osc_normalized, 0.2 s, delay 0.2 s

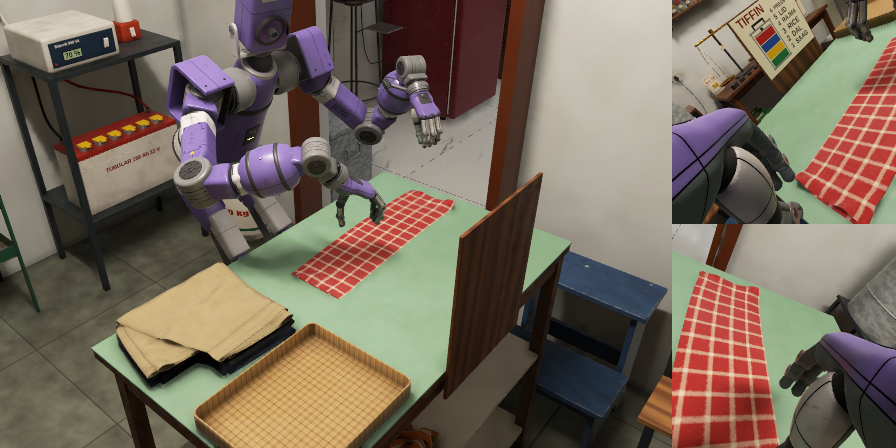R 573 -142 918, 0 0 -100, 50 87 0, 66, tips 15 6 124, 21 87 126, 4 87 125, -12 88 122. L 490 260 952, 15 -9 -98, -85 49 -18, 20, tips 15 -29 124, 21 -64 126, 4 -64 126, -12 -65 122. Base. Camera 1422 -1183 1766, -56 63 -54, 76 65 -2

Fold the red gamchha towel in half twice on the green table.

[-0.026, 0.143, -0.092, -0.002, 0.002, 0.185, -0.19, 0.000, 0.015, 0.000, 0.000, 0.000, 0.000, 0.000, 0.000, 0.000, 0.000, 0.000, 0.000, 0.000, 0.000, 0.000, 0.000, 0.000, 0.000, 0.57, 0.000, 0.000, 0.000, 0.000, 0.000, 0.000, 0.000, 0.000, 0.000, 0.000, 0.000, 0.000, 0.000, 0.000, 0.000]
